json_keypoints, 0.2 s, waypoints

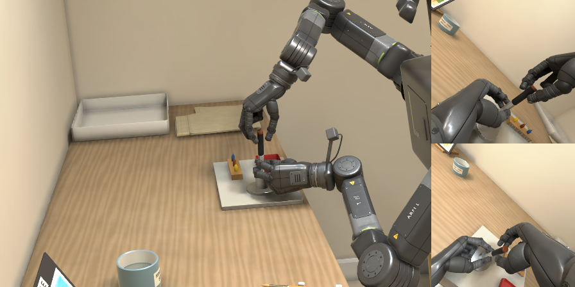R 467 -122 154, 0 0 -100, 98 19 0, 19, tips 14 30 124, 24 64 125, 6 64 125, -10 41 59, -22 41 53. L 466 -116 82, 55 -83 -9, -83 -55 0, 6, tips 16 -35 124, 25 -56 126, 6 -57 125, -10 -43 56, -22 -42 51. Base. Camera 558 1551 741, 1 -94 -34, -100 1 -6
{"right": {"points": [467.2, -121.9, 273.6, 447.6, -125.4, 153.6, 485.7, -118.3, 153.5], "thumb": [14.5, 29.8, 124.3], "index": [23.6, 63.5, 125.4], "middle": [5.6, 63.6, 124.6], "ring": [-10.1, 41.4, 59.2], "little": [-22.1, 40.7, 53.5]}, "left": {"points": [400.2, -16.0, 92.8, 455.3, -122.9, 82.0, 477.2, -108.4, 82.1], "thumb": [15.9, -35.5, 124.0], "index": [24.6, -56.4, 126.2], "middle": [6.2, -57.0, 125.3], "ring": [-10.3, -42.8, 55.8], "little": [-22.1, -42.2, 50.7]}, "base": [0.0, 0.0, 0.000]}

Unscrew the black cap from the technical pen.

{"right": {"points": [468.1, -120.6, 274.7, 449.1, -114.1, 154.8, 486.3, -127.0, 154.6], "thumb": [14.6, 29.0, 124.3], "index": [23.6, 63.4, 125.5], "middle": [6.6, 64.1, 125.6], "ring": [-10.2, 40.8, 63.5], "little": [-21.0, 39.5, 57.3]}, "left": {"points": [400.3, -15.8, 93.2, 458.0, -120.8, 82.1, 474.7, -109.8, 82.1], "thumb": [18.5, -56.7, 115.5], "index": [21.3, -42.7, 121.1], "middle": [5.5, -48.1, 120.7], "ring": [-10.7, -42.3, 55.7], "little": [-21.0, -40.4, 52.1]}, "base": [-0.7, -0.6, -0.001]}
